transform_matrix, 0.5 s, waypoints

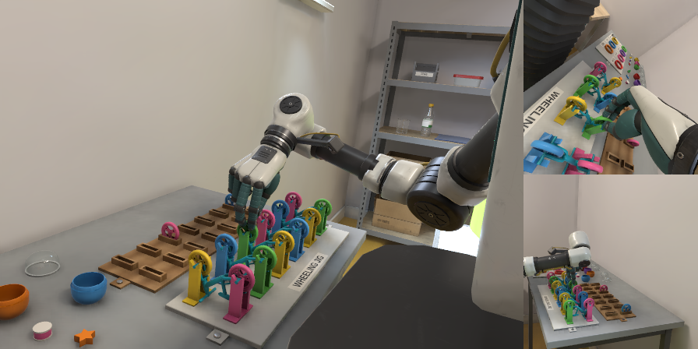R 428 -288 89, 13 11 -99, -7 99 11, 4, tips 13 36 124, 24 54 125, 6 56 125, -10 43 56, -22 42 51. Base. Camera 87 286 359, 48 -84 -26, -85 -51 10
matrix: -0.990 -0.070 0.125 0.428 -0.055 0.992 0.113 -0.288 -0.132 0.105 -0.986 0.089; gripper: 0.004; thumb: 0.013 0.036 0.124; index: 0.024 0.054 0.125; middle: 0.006 0.056 0.125; ring: -0.010 0.043 0.056; little: -0.022 0.042 0.051
base: 0.000 0.000 0.000

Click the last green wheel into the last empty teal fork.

matrix: -0.990 -0.070 0.123 0.427 -0.056 0.992 0.113 -0.288 -0.130 0.105 -0.986 0.088; gripper: 0.018; thumb: 0.015 0.030 0.124; index: 0.024 0.064 0.125; middle: 0.006 0.064 0.125; ring: -0.010 0.041 0.063; little: -0.021 0.039 0.058
